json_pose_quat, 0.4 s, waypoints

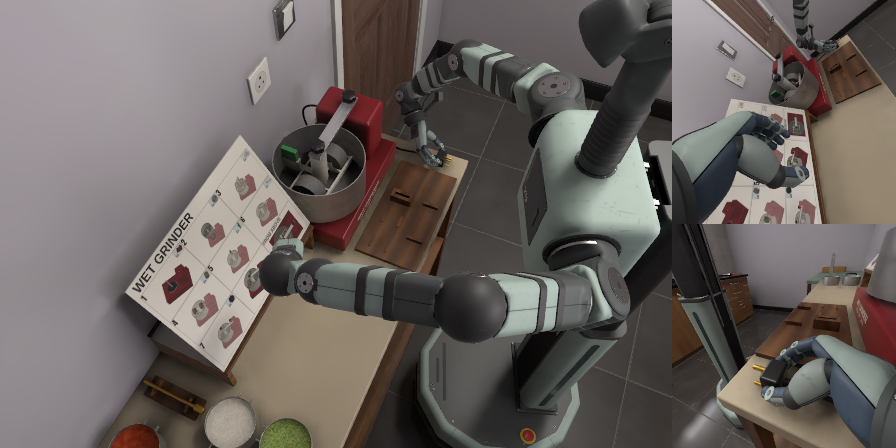R 258 -426 827, -73 26 -63, 33 94 0, 32, tips 13 16 104, 20 61 105, 5 61 105, -8 34 55. L 564 150 1146, 1 0 -100, -17 98 0, 45, tips 12 -11 104, 18 -68 106, 3 -68 105, -10 -69 102. Base. Camera 406 650 2085, 8 -55 -83, -99 -10 -4
{"right": {"position": [0.258, -0.426, 0.827], "rotation": [0.423, -0.153, -0.890, -0.071], "gripper": 0.032, "thumb": [0.013, 0.016, 0.104], "index": [0.020, 0.061, 0.105], "middle": [0.005, 0.061, 0.105], "ring": [-0.008, 0.034, 0.055]}, "left": {"position": [0.564, 0.150, 1.146], "rotation": [0.005, -0.087, 0.996, -0.002], "gripper": 0.045, "thumb": [0.012, -0.011, 0.104], "index": [0.018, -0.068, 0.106], "middle": [0.003, -0.068, 0.105], "ring": [-0.010, -0.069, 0.102]}, "base": [0.000, 0.000, 0.000]}

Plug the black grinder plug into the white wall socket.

{"right": {"position": [0.258, -0.426, 0.832], "gripper": 0.016, "thumb": [0.014, 0.036, 0.099], "index": [0.019, 0.051, 0.103], "middle": [0.004, 0.051, 0.102], "ring": [-0.008, 0.034, 0.051]}, "left": {"position": [0.563, 0.150, 1.146], "thumb": [0.013, -0.011, 0.104], "index": [0.018, -0.068, 0.105], "middle": [0.004, -0.068, 0.105]}}
